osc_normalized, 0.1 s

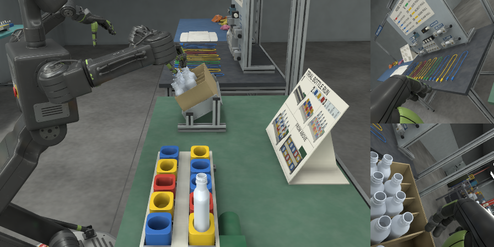R 556 14 256, 40 -24 -88, 90 31 32, 32, tips 15 23 124, 24 71 126, 6 71 125, -10 40 66, -21 39 60. L 374 415 336, 30 10 -95, -89 -32 -31, 96, tips 15 12 123, 21 -106 124, 4 -106 125, -13 -107 122, -28 -104 102. Base. Camera -144 -1337 654, 43 81 -39, 88 -48 -2

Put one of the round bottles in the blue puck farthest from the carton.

[0.048, 0.088, -0.019, -0.004, -0.010, -0.002, 0.32, 0.000, 0.000, 0.000, 0.000, 0.000, 0.000, 0.000, 0.000, 0.000, 0.000, 0.000, 0.000, 0.000, 0.000, 0.000, 0.000, 0.000, 0.000, 0.000, 0.000, 0.000, -1.00, 0.000, 0.000, 0.000, 0.000, 0.000, 0.000, 0.000, 0.000, 0.000, 0.000, 0.000, 0.000, 0.000, 0.000, 0.000, 0.000, 0.000, 0.000]
